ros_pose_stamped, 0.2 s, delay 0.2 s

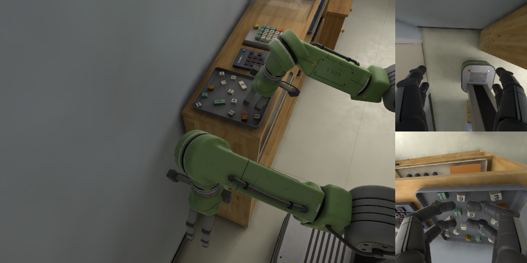R 444 -152 27, 29 -16 -94, 10 99 -14, 16, tips 18 -16 131, 18 16 130, -18 16 131, -18 -16 131. L 419 242 63, 0 0 -100, 0 -100 0, 126, tips 18 74 147, 18 -74 147, -18 -74 147, -18 74 147. Base. Camera 284 452 749, 31 -48 -82, -90 -43 -9
right_pose: {position: {x: 0.4444, y: -0.1522, z: 0.0267}, orientation: {x: 0.039, y: 0.985, z: -0.076, w: 0.153}}
right_gripper: {position: 0.0164}
right_thumb: {thumb_x: 0.0184, thumb_y: -0.0162, thumb_z: 0.1307}
right_index: {index_x: 0.0184, index_y: 0.0163, index_z: 0.1304}
right_middle: {middle_x: -0.0184, middle_y: 0.0163, middle_z: 0.1309}
right_ring: {ring_x: -0.0184, ring_y: -0.0163, ring_z: 0.1309}
left_pose: {position: {x: 0.4189, y: 0.2421, z: 0.0628}, orientation: {x: -1.000, y: 0.000, z: 0.001, w: 0.000}}
left_gripper: {position: 0.1261}
left_thumb: {thumb_x: 0.0184, thumb_y: 0.0740, thumb_z: 0.1466}
left_index: {index_x: 0.0184, index_y: -0.0741, index_z: 0.1465}
left_middle: {middle_x: -0.0184, middle_y: -0.0741, middle_z: 0.1465}
left_ring: {ring_x: -0.0184, ring_y: 0.0741, ring_z: 0.1465}
base: {forward: 0.0000, left: 0.0000, turn_left: 0.000}

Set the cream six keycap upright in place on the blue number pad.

right_pose: {position: {x: 0.4458, y: -0.1515, z: 0.0256}, orientation: {x: 0.022, y: 0.985, z: -0.076, w: 0.154}}
right_gripper: {position: 0.0163}
right_thumb: {thumb_x: 0.0184, thumb_y: -0.0161, thumb_z: 0.1307}
right_index: {index_x: 0.0184, index_y: 0.0161, index_z: 0.1305}
right_middle: {middle_x: -0.0184, middle_y: 0.0164, middle_z: 0.1308}
right_ring: {ring_x: -0.0184, ring_y: -0.0164, ring_z: 0.1308}
left_pose: {position: {x: 0.4188, y: 0.2421, z: 0.0628}, orientation: {x: -1.000, y: 0.000, z: 0.001, w: 0.000}}
base: {forward: -0.0001, left: 0.0000, turn_left: 0.000}
